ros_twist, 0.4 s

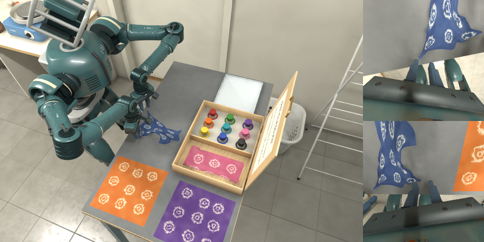R 332 -116 64, 1 1 -100, 24 -97 -1, 26. L 285 49 52, -3 0 -100, -43 -91 2, 26. Base. Camera 845 -687 1091, -27 55 -79, 92 39 -5

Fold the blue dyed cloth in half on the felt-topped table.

right_twist: {linear: {x: 0.000, y: 0.000, z: -0.002}, angular: {x: 0.00, y: 0.00, z: 0.06}}
right_gripper: {position: 0.030}
left_twist: {linear: {x: 0.002, y: 0.002, z: 0.000}, angular: {x: 0.00, y: 0.00, z: 0.00}}
left_gripper: {position: 0.026}
cmd_vel: {linear: {x: 0.000, y: 0.000}, angular: {z: 0.000}}
